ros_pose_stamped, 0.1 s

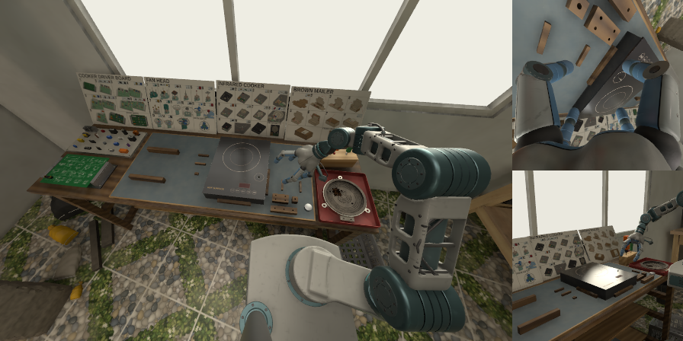R 460 46 145, 9 54 -84, 25 81 54, 113, tips 0 -66 157, 67 0 158, 0 67 157, -67 0 158. Base. Head 3 55. Camera 12 167 764, 57 3 -82, 5 -100 0
pose: {position: {x: 0.4598, y: 0.0457, z: 0.1451}, orientation: {x: 0.131, y: 0.950, z: 0.283, w: 0.008}}
gripper: {position: 0.1134}
thumb: {thumb_x: 0.0000, thumb_y: -0.0655, thumb_z: 0.1575}
index: {index_x: 0.0674, index_y: 0.0000, index_z: 0.1576}
middle: {middle_x: 0.0000, middle_y: 0.0669, middle_z: 0.1574}
ring: {ring_x: -0.0674, ring_y: 0.0000, ring_z: 0.1576}
base: {forward: 0.0000, left: 0.0000, turn_left: 0.000}
head: {pan: 0.054, tilt: 0.961}

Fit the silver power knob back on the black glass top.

pose: {position: {x: 0.4444, y: 0.0341, z: 0.1447}, orientation: {x: 0.169, y: 0.953, z: 0.250, w: 0.007}}
gripper: {position: 0.0925}
thumb: {thumb_x: 0.0000, thumb_y: -0.0535, thumb_z: 0.1575}
index: {index_x: 0.0554, index_y: 0.0000, index_z: 0.1576}
middle: {middle_x: 0.0000, middle_y: 0.0549, middle_z: 0.1575}
ring: {ring_x: -0.0554, ring_y: 0.0000, ring_z: 0.1576}
head: {pan: 0.053, tilt: 0.959}
